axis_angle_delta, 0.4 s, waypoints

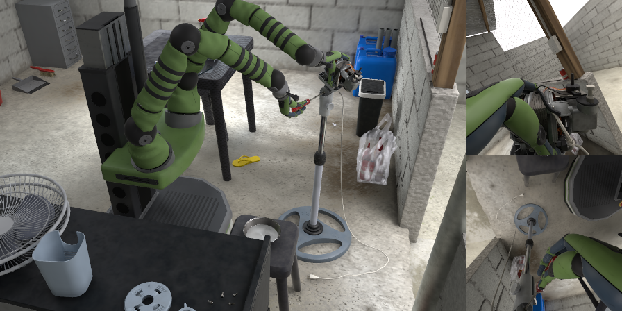R 620 134 857, 56 78 -29, -38 -8 -92, 11, tips 8 34 147, 22 52 142, 3 68 143. L 744 261 939, 29 38 -88, -46 -75 -48, 83, tips 15 8 143, 23 -94 143, 6 -86 143. Camera 788 -1491 1712, -23 79 -56, 96 26 -3

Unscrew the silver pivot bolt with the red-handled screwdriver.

right position: -0.3 0.6 0.8; rotation: -0.54 -0.84 0.00 32.3; gripper: 0.0; thumb: 0.0 2.5 -0.5; index: 0.0 -0.2 0.0; middle: 0.2 -2.7 -1.3
left position: -0.1 -0.2 0.4; rotation: -0.89 0.16 0.43 0.5; gripper: 6.8; thumb: 0.3 -3.4 0.2; index: -0.1 1.5 0.2; middle: 0.0 1.9 -0.5
